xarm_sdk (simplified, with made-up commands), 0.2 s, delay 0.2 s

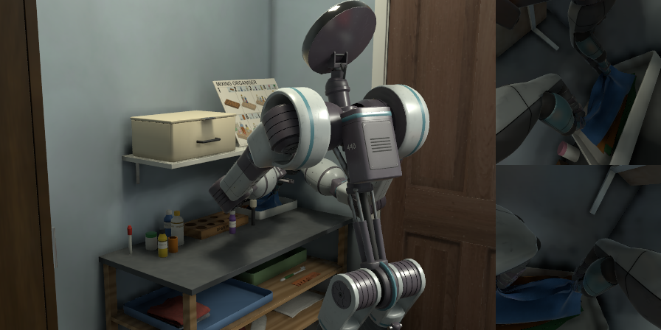R 961 -305 95, 32 12 -94, 95 -11 30, 3, tips 20 47 153, 30 65 156, 6 76 153. L 906 -165 89, 43 18 -88, -89 27 -38, 0, tips 21 -43 153, 30 -62 155, 6 -59 153. Base. Camera -1296 1068 718, 86 -47 -19, -48 -88 0
right.set_servo_cartesian([960.6, -304.6, 95.2, 162.1, -8.8, 86.1])
right.set_gripper_position(22)
right.move_thumb(20.1, 46.7, 153.4)
right.move_index(30.2, 64.7, 155.5)
right.move_middle(5.5, 75.7, 153.0)
left.set_servo_cartesian([906.2, -165.2, 89.2, -156.8, 15.9, -100.1])
left.set_gripper_position(0)
left.move_thumb(21.5, -42.8, 153.1)
left.move_index(29.6, -61.7, 154.6)
left.move_middle(5.7, -59.4, 153.2)
base.move(0.0, 0.0, 0.0)

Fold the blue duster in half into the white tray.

right.set_servo_cartesian([936.3, -312.0, 114.7, 161.3, -10.0, 84.4])
right.set_gripper_position(0)
right.move_thumb(22.4, 57.4, 150.3)
right.move_index(29.4, 55.2, 152.2)
right.move_middle(5.5, 76.0, 153.4)
left.set_servo_cartesian([882.4, -172.2, 109.2, -155.6, 17.6, -100.7])
left.set_gripper_position(2)
left.move_thumb(22.5, -51.7, 151.1)
left.move_index(29.6, -54.9, 152.2)
left.move_middle(5.8, -58.5, 152.7)
base.move(-0.1, 0.0, 0.0)
